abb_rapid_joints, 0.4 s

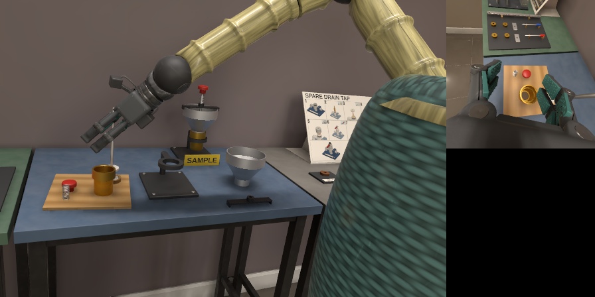R joints 136 8 49 110 79 17 67, 710 222 955, 44 54 -72, 76 -65 -3, 80. Torso joints 489. Camera -60 537 1215, 70 -65 -30, -64 -75 13
MoveAbsJ [135.5,8.5,49.4,110.4,79.5,17.3,67.3], vmax, fine, tool0;
g_MoveTo 79.9;
Set_torso [488.7];

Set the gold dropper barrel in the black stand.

MoveAbsJ [133.4,3.4,48.5,103.6,99.6,28.8,59.2], vmax, fine, tool0;
